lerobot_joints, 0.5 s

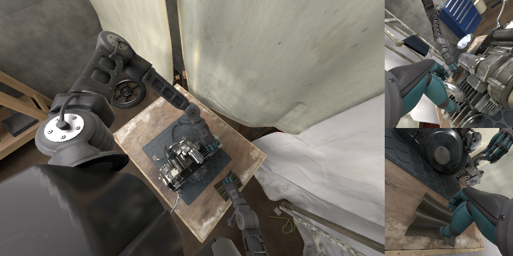R joints 17 48 -70 101 45 -20 -39, 355 -111 40, 31 3 -95, 12 99 7, 55, tips 15 12 124, 21 81 125, 4 83 125, -12 84 122. L joints 78 65 -120 117 120 -19 -90, 366 152 199, 23 -20 -95, 15 97 -17, 78, tips 15 -1 125, 21 -95 126, 4 -93 125, -12 -93 122. Torso joints 311. Base. Camera 192 47 890, 21 31 -93, 83 -56 0
{"right_j1.pos": 16.6, "right_j2.pos": 48.1, "right_j3.pos": -69.9, "right_j4.pos": 101.2, "right_j5.pos": 45.0, "right_j6.pos": -20.4, "right_j7.pos": -38.7, "right_grip.pos": 57, "right_thumb_x.pos": 15.3, "right_thumb_y.pos": 12.0, "right_thumb_z.pos": 124.1, "right_index_x.pos": 20.9, "right_index_y.pos": 80.8, "right_index_z.pos": 125.2, "right_middle_x.pos": 4.1, "right_middle_y.pos": 82.9, "right_middle_z.pos": 125.4, "right_ring_x.pos": -12.4, "right_ring_y.pos": 83.5, "right_ring_z.pos": 121.6, "left_j1.pos": 77.7, "left_j2.pos": 65.2, "left_j3.pos": -120.3, "left_j4.pos": 117.5, "left_j5.pos": 120.2, "left_j6.pos": -18.9, "left_j7.pos": -90.1, "left_grip.pos": 82, "left_thumb_x.pos": 15.1, "left_thumb_y.pos": -0.6, "left_thumb_z.pos": 124.5, "left_index_x.pos": 20.8, "left_index_y.pos": -94.9, "left_index_z.pos": 125.8, "left_middle_x.pos": 4.1, "left_middle_y.pos": -93.2, "left_middle_z.pos": 125.5, "left_ring_x.pos": -12.3, "left_ring_y.pos": -93.4, "left_ring_z.pos": 121.5, "t1.pos": 310.8, "forward.pos": 0.0, "left.pos": 0.0, "turn_left.pos": 0.0}

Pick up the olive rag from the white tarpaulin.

{"right_j1.pos": 17.3, "right_j2.pos": 46.5, "right_j3.pos": -71.5, "right_j4.pos": 97.7, "right_j5.pos": 46.4, "right_j6.pos": -18.3, "right_j7.pos": -40.4, "right_grip.pos": 40, "right_thumb_x.pos": 15.3, "right_thumb_y.pos": 19.6, "right_thumb_z.pos": 124.1, "right_index_x.pos": 20.9, "right_index_y.pos": 71.1, "right_index_z.pos": 125.2, "right_middle_x.pos": 4.2, "right_middle_y.pos": 73.2, "right_middle_z.pos": 125.4, "right_ring_x.pos": -12.3, "right_ring_y.pos": 73.8, "right_ring_z.pos": 121.6, "left_j1.pos": 77.5, "left_j2.pos": 64.7, "left_j3.pos": -120.6, "left_j4.pos": 116.9, "left_j5.pos": 121.0, "left_j6.pos": -18.5, "left_j7.pos": -91.0, "left_grip.pos": 67, "left_thumb_x.pos": 15.1, "left_thumb_y.pos": -8.1, "left_thumb_z.pos": 124.5, "left_index_x.pos": 20.8, "left_index_y.pos": -89.2, "left_index_z.pos": 125.7, "left_middle_x.pos": 4.1, "left_middle_y.pos": -83.4, "left_middle_z.pos": 125.5, "left_ring_x.pos": -12.2, "left_ring_y.pos": -84.1, "left_ring_z.pos": 121.5, "t1.pos": 309.8, "forward.pos": 0.0, "left.pos": 0.1, "turn_left.pos": 0.0}
